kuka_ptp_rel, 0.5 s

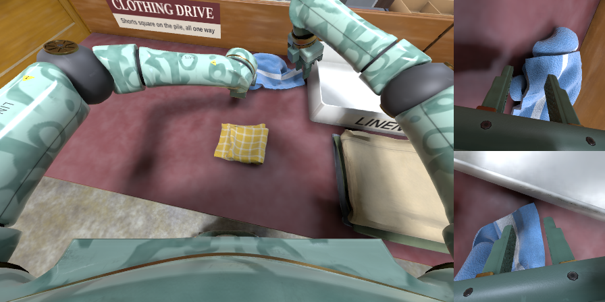R joints 94 22 -69 62 93 -128 -32, 698 -265 67, 19 -38 -90, -94 -34 -5, 36. L joints 101 6 -100 82 59 -75 12, 671 -58 45, 73 -16 -67, 65 -15 75, 40. Torso joints 192. Base. Head 0 62. Camera 199 0 404, 47 0 -88, 0 -100 0

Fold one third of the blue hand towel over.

R: PTP_REL {A1 -2.93, A2 0.80, A3 -0.29, A4 0.01, A5 -4.02, A6 4.54, A7 -2.43}
L: PTP_REL {A1 -1.62, A2 -1.55, A3 -0.43, A4 -4.50, A5 -1.53, A6 2.99, A7 -2.46}
